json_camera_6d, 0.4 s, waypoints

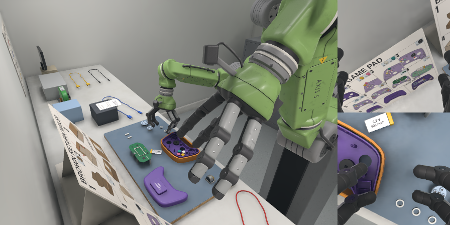R -32 68 959, -13 96 26, -90 -23 38, 56, tips 18 -41 143, 18 31 132, -18 32 132, -18 -31 132. L 44 62 329, -60 78 16, -5 -24 97, 126, tips 18 74 147, 18 -74 147, -18 -74 147, -18 74 147. Base. Camera 622, 0 -86 -51
{"right": {"position": [-0.032, 0.068, 0.959], "rotation": [-0.424, 0.185, -0.887, -0.896, -0.231, 0.380], "gripper": 0.056, "thumb": [0.018, -0.041, 0.143], "index": [0.018, 0.031, 0.132], "middle": [-0.018, 0.032, 0.132], "ring": [-0.018, -0.031, 0.132]}, "left": {"position": [0.044, 0.062, 0.329], "rotation": [-0.797, -0.575, -0.185, -0.053, -0.239, 0.970], "gripper": 0.126, "thumb": [0.018, 0.074, 0.147], "index": [0.018, -0.074, 0.147], "middle": [-0.018, -0.074, 0.147], "ring": [-0.018, 0.074, 0.147]}, "base": [0.000, 0.000, 0.000]}

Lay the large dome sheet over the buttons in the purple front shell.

{"right": {"position": [-0.054, 0.056, 0.984], "rotation": [-0.146, 0.374, -0.916, -0.989, -0.076, 0.126], "gripper": 0.044, "thumb": [0.018, -0.035, 0.138], "index": [0.018, 0.027, 0.129], "middle": [-0.018, 0.027, 0.129], "ring": [-0.018, -0.026, 0.129]}, "left": {"position": [0.044, 0.062, 0.329], "rotation": [-0.798, -0.574, -0.185, -0.053, -0.239, 0.969], "gripper": 0.126, "thumb": [0.018, 0.074, 0.147], "index": [0.018, -0.074, 0.147], "middle": [-0.018, -0.074, 0.147], "ring": [-0.018, 0.074, 0.147]}, "base": [0.000, 0.000, 0.000]}
